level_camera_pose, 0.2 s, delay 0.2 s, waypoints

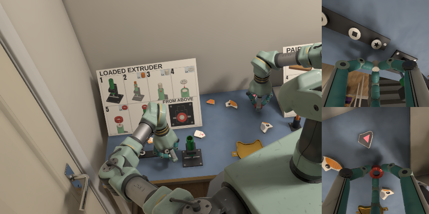R 285 1048 943, 0 100 0, 72 0 -69, 28, tips 0 -19 146, 20 12 146, -20 12 146. L -104 1045 701, 12 98 -12, 56 4 83, 14, tips 0 16 132, 13 -7 132, -12 -7 132. Base. Camera 1079, -10 73 68, 99 14 0
R571762486500600500572500431028t500500500i500500500m500500500 L474761425512598488556504583014t500500500i500500500m500500500 B500500500

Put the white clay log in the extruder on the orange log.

R566745472500600500591500458013t500509497i489493495m510494496 L481734425511599493519505598000t500497498i493503495m506503497
